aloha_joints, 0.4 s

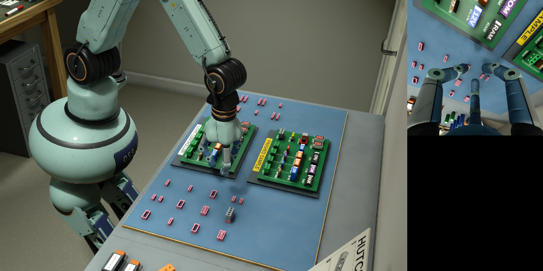R joints 17 18 113 4 42 -19, 405 -123 949, -1 0 -100, 100 1 -1, 30, tips 0 -23 146, 20 11 146, -20 12 147. Torso joints 269. Base. Camera 687 -1028 1684, -28 78 -56, 94 35 1
[0.289, 0.309, 1.975, 0.064, 0.730, -0.340, 0.21, 0.000, -0.023, 0.146, 0.020, 0.011, 0.146, -0.020, 0.012, 0.147, 0.269, 0.000, 0.000, 0.000]

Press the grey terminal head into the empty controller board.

[0.413, 0.476, 1.703, 0.071, 0.836, -0.463, 0.21, 0.000, -0.023, 0.146, 0.020, 0.011, 0.146, -0.020, 0.012, 0.147, 0.269, 0.000, 0.000, 0.000]
